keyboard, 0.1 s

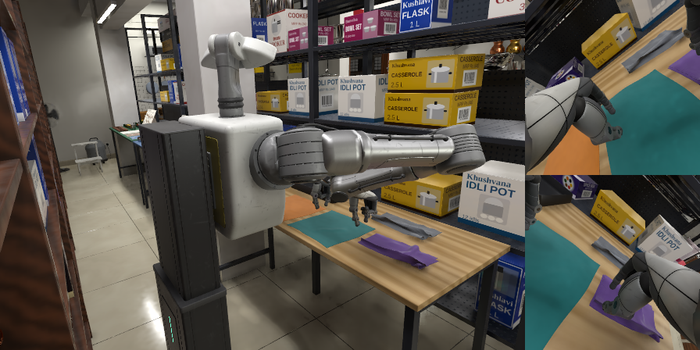R 325 507 1093, 1 100 0, 84 -1 54, 16, tips 15 28 134, 16 73 135, 7 47 80, -11 43 71. L 214 507 1267, 1 100 1, -84 1 -54, 16, tips 15 -28 134, 16 -73 135, 7 -47 80, -11 -44 71. Base. Camera 597, -2 28 96, 100 6 0

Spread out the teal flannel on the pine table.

R> a7 f6 w14 j1 L> a7 f7 w13 k1
